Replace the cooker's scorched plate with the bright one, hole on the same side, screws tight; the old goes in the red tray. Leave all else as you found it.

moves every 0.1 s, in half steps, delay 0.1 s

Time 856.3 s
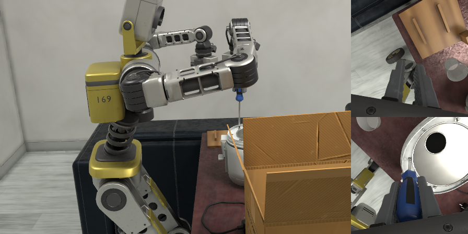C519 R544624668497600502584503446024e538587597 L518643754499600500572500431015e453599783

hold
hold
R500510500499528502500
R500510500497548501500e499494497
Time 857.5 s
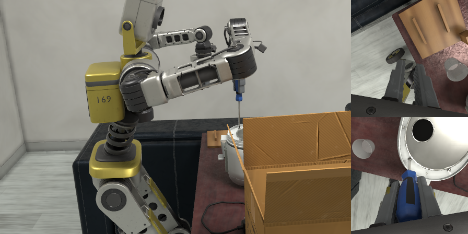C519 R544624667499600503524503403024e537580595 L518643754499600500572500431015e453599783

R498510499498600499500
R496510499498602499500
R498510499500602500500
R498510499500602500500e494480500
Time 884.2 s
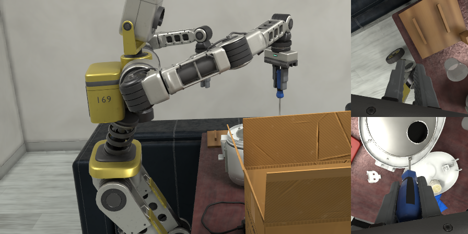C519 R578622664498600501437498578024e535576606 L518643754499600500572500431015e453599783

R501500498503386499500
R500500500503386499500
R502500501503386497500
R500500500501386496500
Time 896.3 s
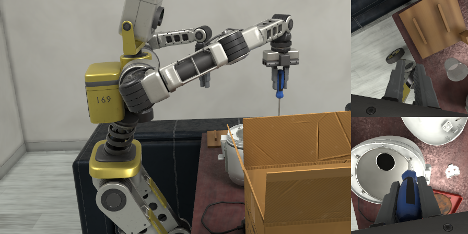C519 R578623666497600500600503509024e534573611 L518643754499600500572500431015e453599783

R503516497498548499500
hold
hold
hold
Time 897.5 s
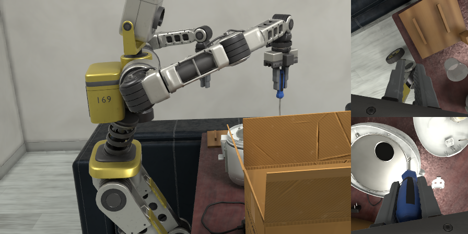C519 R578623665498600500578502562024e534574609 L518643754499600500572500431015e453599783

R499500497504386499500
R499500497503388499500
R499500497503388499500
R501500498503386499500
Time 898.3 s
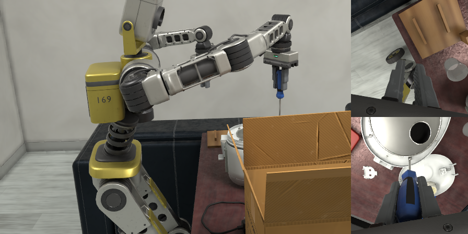C519 R578623664499600502429498571024e536578606 L518643754499600500572500431015e453599783

R501500498503386497500
R501500498503386497500
R500500500503388497500
R500500500501388496500
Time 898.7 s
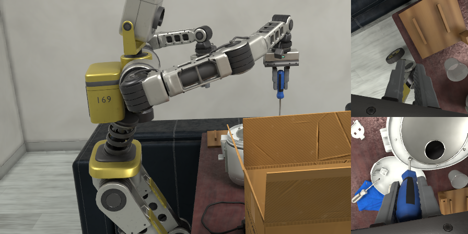C519 R578623664499600503400499494024e536580605 L518643754499600500572500431015e453599783

R500500500501386496500
R500500500501386498500
R502500501501386496500
R499500502501386496500
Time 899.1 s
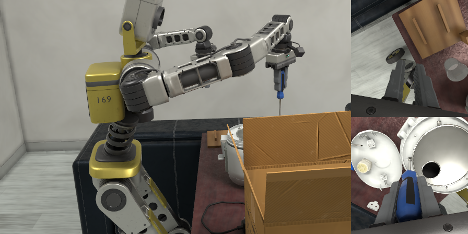C519 R578623664499600503438502421024e537581605 L518643754499600500572500431015e453599783

R500500500501386496500e502500501
R500500500501390496500
R500500500501400498500
R499502502499418497500
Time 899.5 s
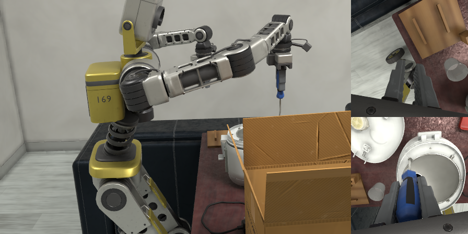C519 R578623664499600504516504401024e537582604 L518643754499600500572500431015e453599783

R499504502501452498500
R500504500500482500500
R500508500
R500512500
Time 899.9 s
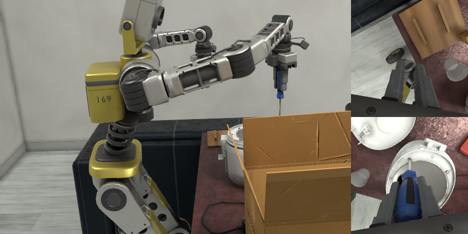C519 R578623664499600503545503411024e537582605 L518643754499600500572500431015e453599783

hold
R500514500
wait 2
R500514500500504500500
R499514502
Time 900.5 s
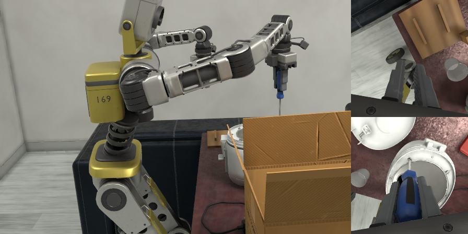C519 R578623664500600503544503410024e537582605 L518643754499600500572500431015e453599783

R501514509491504501500
R499514516485510500500
R498514512488540498500
R501514503498574499500
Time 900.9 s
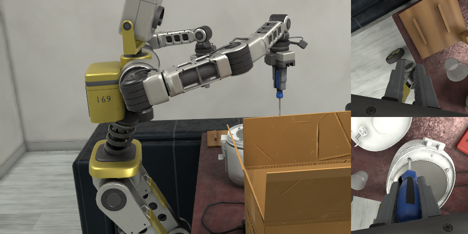C519 R578623666501600496539496408024e536582609 L518643754499600500572500431015e453599783

R503514490508586500500
R501514484513584500500
R500514487509592499500
R499514496502604501500
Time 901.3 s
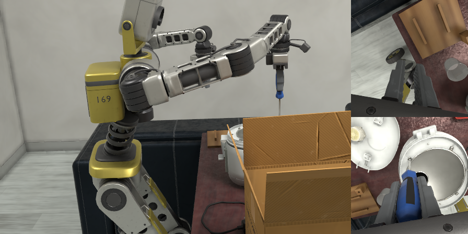C519 R578623664501600503470503405024e537582604 L518643754499600500572500431015e453599783

R499514502497610501500
R497514503497610501500
R497514501500610500500e498492499
R497514501500612500500
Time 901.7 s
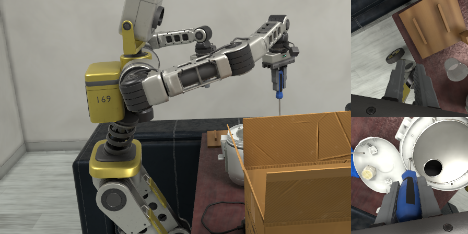C519 R577623664503600501411503455024e536580605 L518643754499600500572500431015e453599783

R499514502500612500500
R499514504500612500500
R499514504500612500500
R501514504500612500500
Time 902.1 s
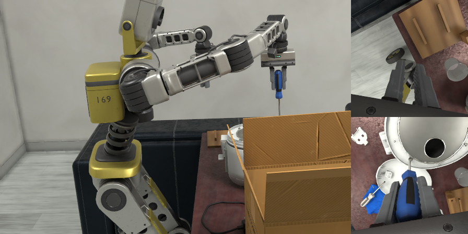C519 R577623665503600499406503534024e536578606 L518643754499600500572500431015e453599783

R501514503502610501500
R503514503502610501500
R503514503500612500500
R503514503500612500500
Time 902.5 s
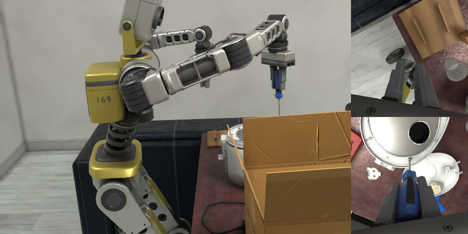C519 R577623665501600498450503586024e535577607 L518643754499600500572500431015e453599783

R504514501500612500500
R504516501500612500500
R504516501500612500500
R504516501498610499500
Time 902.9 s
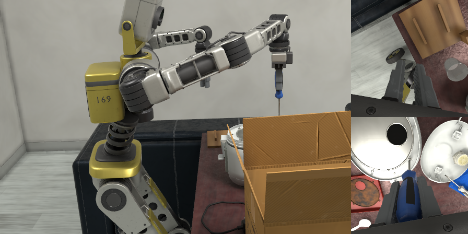C519 R577623666500600498528502596024e535576609 L518643754499600500572500431015e453599783

R506516500499612502500
R507516498499612502500
R505516497498612499500
R503516499498610499500e497490497
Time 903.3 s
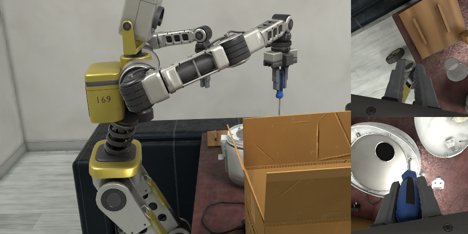C519 R578623665497600499589503546024e535576610 L518643754499600500572500431015e453599783

R503516497498598499500
R503516497498582499500
R503516499498550499500
hold
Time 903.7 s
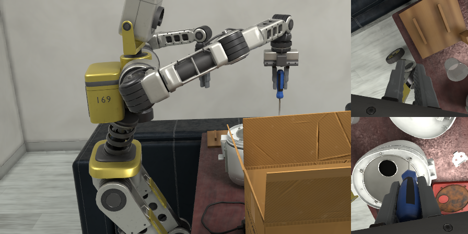C519 R578623665498600500599502484024e534573610 L518643754499600500572500431015e453599783

hold
hold
R503506499500492500500
R503500499500476500500
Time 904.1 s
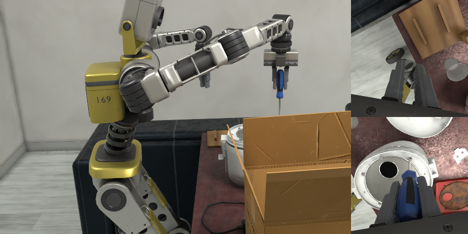C519 R578623665498600500598502482024e534573610 L518643754499600500572500431015e453599783

R503498499500450500500
R500498500502424501500
R498498499502404501500
R499500497503394499500
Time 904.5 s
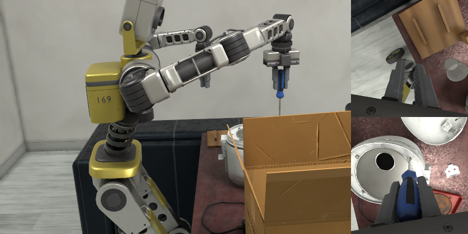C519 R578623665497600500597503526024e534574610 L518643754499600500572500431015e453599783

R499500497504388499500
R499500497504386499500
R498500499504386499500
R499500497503388499500
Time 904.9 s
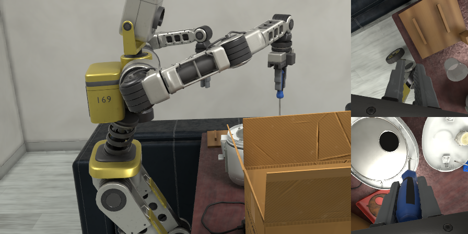C519 R578623665498600501546500589024e535576608 L518643754499600500572500431015e453599783

R501500498503388499500
R501500498503386497500
R501500498503386497500
R499500497503386499500
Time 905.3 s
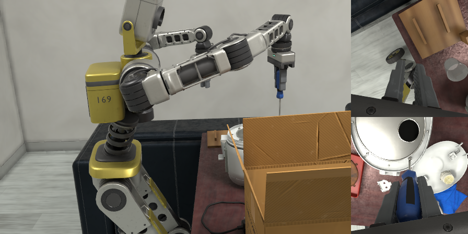C519 R578623664499600501455498589024e536578606 L518643754499600500572500431015e453599783

R501500498503386499500
R501500498503386499500
R501500498503386497500
R500500500503386497500
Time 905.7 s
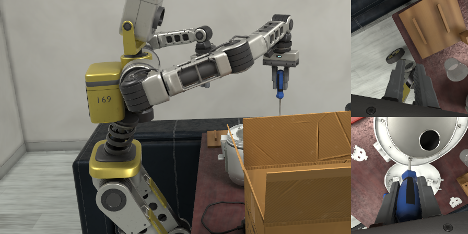C519 R578623664499600502406498535024e536579606 L518643754499600500572500431015e453599783

R500500500503388497500
R500500500501388496500
R500500500501386498500
R500500500501386498500
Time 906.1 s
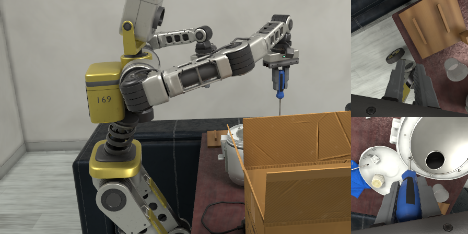C519 R578623664499600503417501444024e537581605 L518643754499600500572500431015e453599783

R502500501501386496500
R500500500501386496500
R500500500501386496500
R499500502501390496500
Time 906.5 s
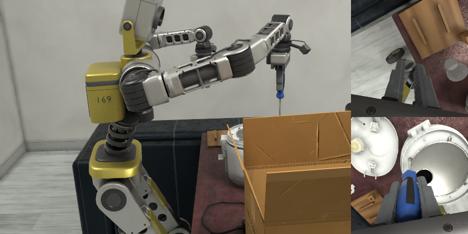C519 R578623664499600503476503403024e537582605 L518643754499600500572500431015e453599783

R499502502501400498500
R499502502501418498500
R500504500501452498500
R500504500500482500500
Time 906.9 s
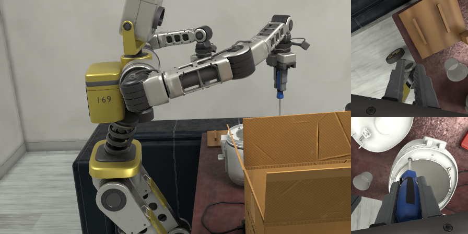C519 R578623664499600503543503410024e537583605 L518643754499600500572500431015e453599783

R500508500
R500512500
hold
hold
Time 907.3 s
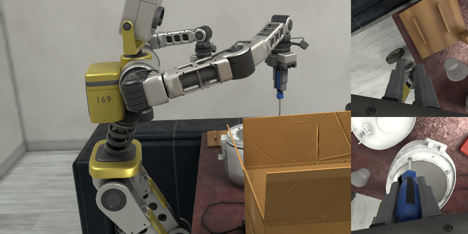C519 R578623664500600503545503411024e537583605 L518643754499600500572500431015e453599783

R501514498499522502500
R502514501497538501500
R501514509491528501500
R499514516485514500500
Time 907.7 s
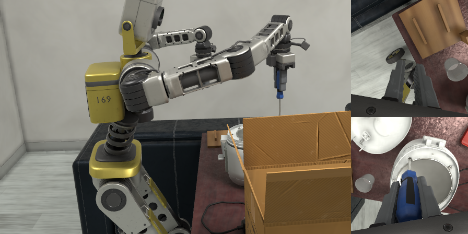C519 R578623665500600502530502405024e537583607 L518643754499600500572500431015e453599783

R498514512488524498500
R499514502496544499500
R501514490508562500500
R501514484513574500500
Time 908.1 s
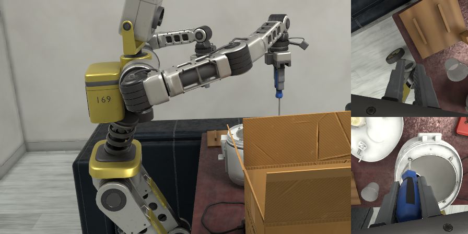C519 R578623666501600497508497400024e536582611 L518643754499600500572500431015e453599783

R500514487508590500500e503498463
R499514496502604501500e500494485
R499514502497612501500
R499514502497612501500
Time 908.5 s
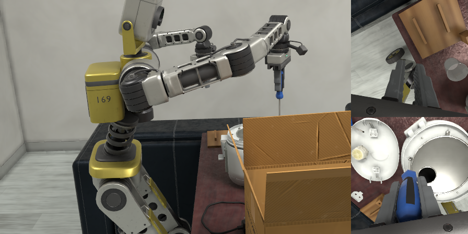C519 R577623664502600503444503417024e537581604 L518643754500600500572500431015e453599783

R497514501498612499500
R497514501500612500500
R499514502500614500500
R501514503499614502500
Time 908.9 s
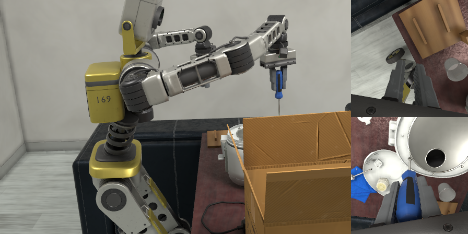C519 R577623664503600500402503483024e536580605 L518643754499600500572500431015e453599783

R501514503500612500500
R501514503498612499500
R501514503498612499500
R503514503498612499500
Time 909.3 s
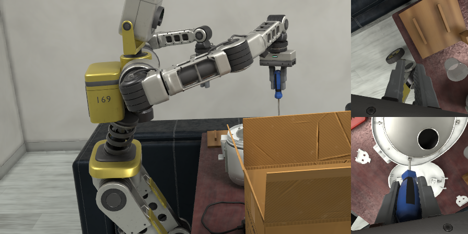C519 R577623665502600498420502560024e536578607 L518643754499600500572500431015e453599783

R504514501500612500500
R504514501500614500500
R504514501498614499500
R504514501498612499500
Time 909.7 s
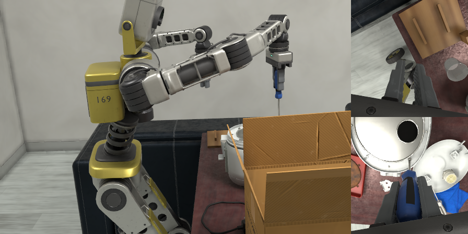C519 R577623666500600498488502599024e535578609 L518643754499600500572500431015e453599783

R504514499498612499500
R504514499498612499500
R504514499498612499500
R505514497498612499500
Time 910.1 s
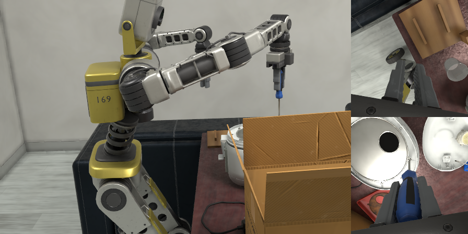C519 R578623666498600498571502571024e535577610 L518643754499600500572500431015e453599783

R505514497498614499500
R505514497498612499500e498494499
R503514497498598499500e497492495
R503514497498580499500e499494496
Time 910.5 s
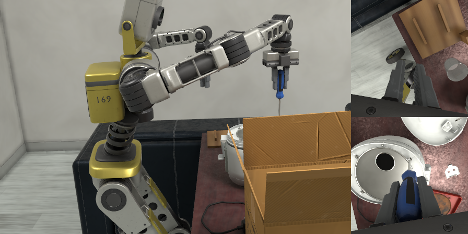C519 R578623666498600500600502509024e534575610 L518643754499600500572500431015e453599783

R503514497499550502500
hold
hold
hold
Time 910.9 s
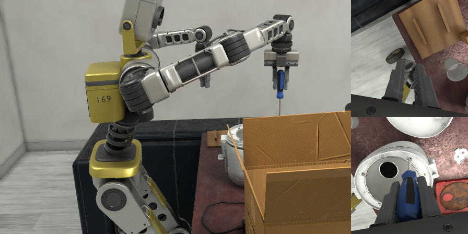C519 R578623665497600501598503481024e534574609 L518643754499600500572500431015e453599783

R501506498498492499500
R501500498498476499500
R501500498500450500500
R500498500502424501500
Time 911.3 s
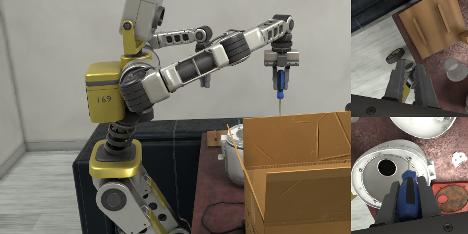C519 R578623665497600500600503501024e534574609 L518643754499600500572500431015e453599783

R498498499503404499500
R498500499504392499500
R498500499504388499500
R499500497503388499500
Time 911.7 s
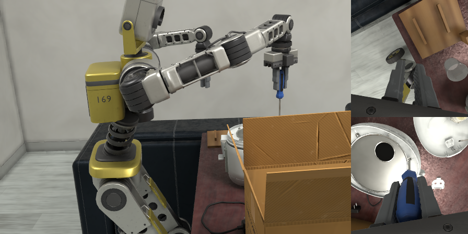C519 R578623665498600501571501570024e535576608 L518643754499600500572500431015e453599783

R499500497503386499500
R501500498503386499500
R501500498503386499500
R499500497503388499500
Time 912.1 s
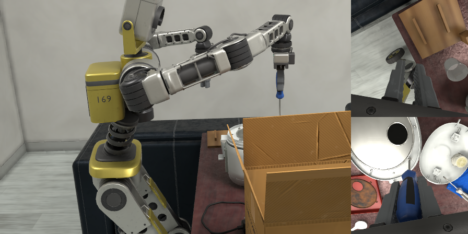C519 R578623664498600501506499600024e536577607 L518643754499600500572500431015e453599783

R499500497504388499500
R501500496504386499500
R501500498503386497500
R501500498503386497500
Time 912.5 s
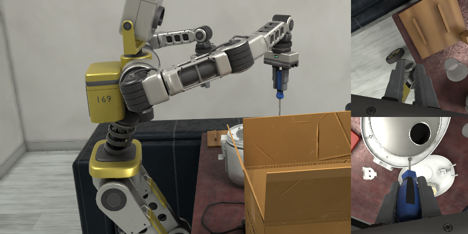C519 R578623664498600502429497571024e536579606 L518643754499600500572500431015e453599783

R500500500503386497500
R503502499503386497500
R500500500501386496500
R500500500501388496500
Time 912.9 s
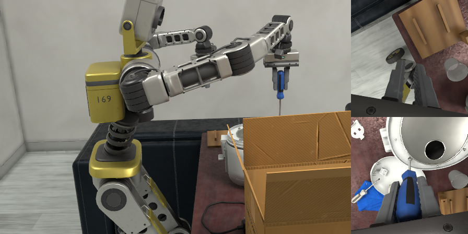C519 R578623664499600503400499494024e537581605 L518643754499600500572500431015e453599783

R500500500501388496500
R500500500501386498500
R500500500501386498500
R500500500501386496500
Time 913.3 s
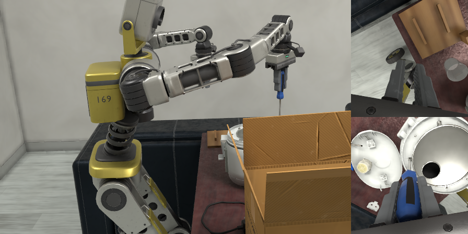C519 R578623664499600503438501421024e537582605 L518643754499600500572500431015e453599783

R500500500501386496500
R499500502501388496500
R499500504501400498500
R499502502501418498500
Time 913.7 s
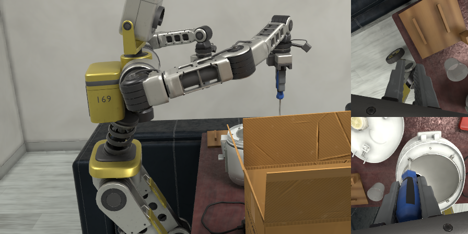C519 R578623664500600503516503401024e537583605 L518643754499600500572500431015e453599783

R500504500501452498500
R501506498
R502510501500498500500
R502512501
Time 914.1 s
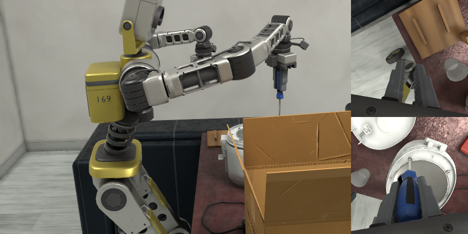C519 R578623664499600504545503411024e537583605 L518643754499600500572500431015e453599783

R502514501
hold
hold
R503514499499532502500
R502514501497556501500
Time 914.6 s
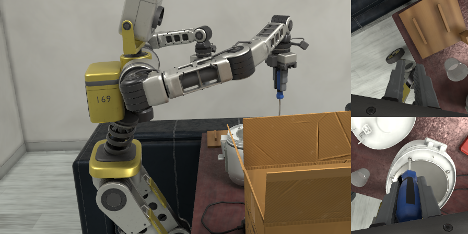C519 R578623664499600503543503410024e537583605 L518643754499600500572500431015e453599783

R501514509492542500500
R500514515485520500500
R500514513488516498500
R499514502496526499500
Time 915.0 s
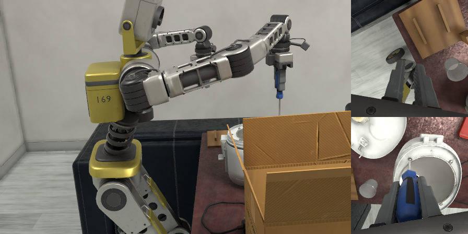C519 R578623666500600498519498402024e537582609 L518643754499600500572500431015e453599783

R501514490506548500500
R501514484513568500500
R502514488509590499500
R499514496502604501500
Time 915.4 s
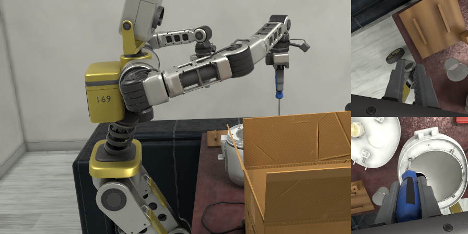C519 R578623664501600502480503402024e537583604 L518643754499600500572500431015e453599783

R499514502497610501500
R499514502497612501500e496490501
R499514502500614500500e498492499
R499514502500614500500
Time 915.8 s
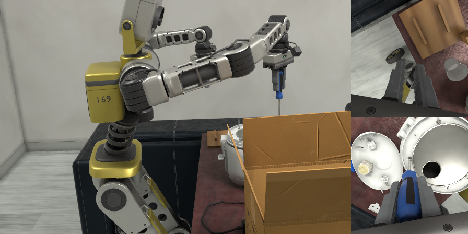C519 R577623664502600501422502437024e537581605 L518643754499600500572500431015e453599783

R499514502500612500500
R499514502500612500500
R501514503498612499500
R501514503498612499500
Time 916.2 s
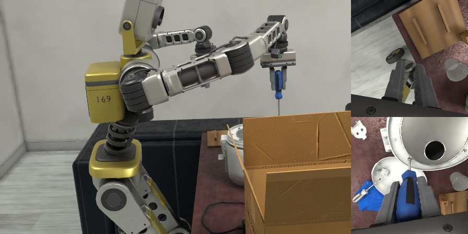C519 R577623665502600499403502523024e536579606 L518643754499600500572500431015e453599783

R501514503498614499500
R504514501500614500500
R504514501500612500500
R504514501498612499500
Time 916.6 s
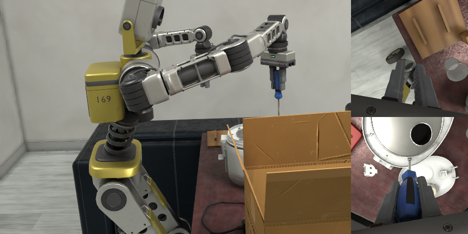C519 R577623665501600498450502586024e536578608 L518643754499600500572500431015e453599783

R504514501498612499500
R504514501498612499500
R504514499498614499500
R504514499498614499500
